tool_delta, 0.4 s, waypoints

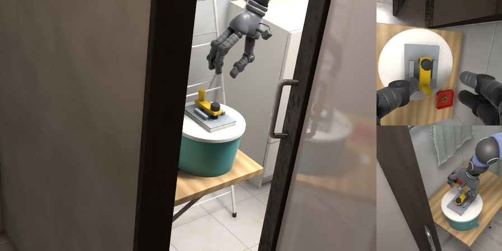R 185 757 1651, -35 91 -22, -72 -41 -56, 59, tips 0 -41 176, 15 40 178, -15 40 178. Base. Camera 1083, 5 50 86, 100 -10 0

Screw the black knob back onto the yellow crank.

R500505467473499500501t500499500m500500500 B500500500
